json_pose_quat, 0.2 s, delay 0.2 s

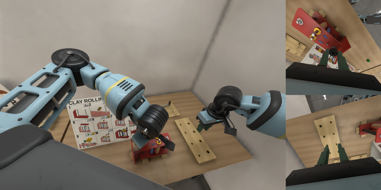R 464 -179 181, 1 1 -100, -51 86 1, 28. L 317 83 177, 9 17 -98, -87 49 1, 27. Base. Camera 135 26 617, 72 24 -65, 31 -95 0
{"right": {"position": [0.464, -0.179, 0.181], "rotation": [0.004, -0.264, 0.965, 0.004], "gripper": 0.028}, "left": {"position": [0.317, 0.083, 0.177], "rotation": [0.083, -0.502, 0.859, 0.052], "gripper": 0.027}, "base": [0.000, 0.000, 0.000]}

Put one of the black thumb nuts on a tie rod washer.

{"left": {"position": [0.317, 0.085, 0.175], "rotation": [0.087, -0.502, 0.859, 0.051], "gripper": 0.016}}
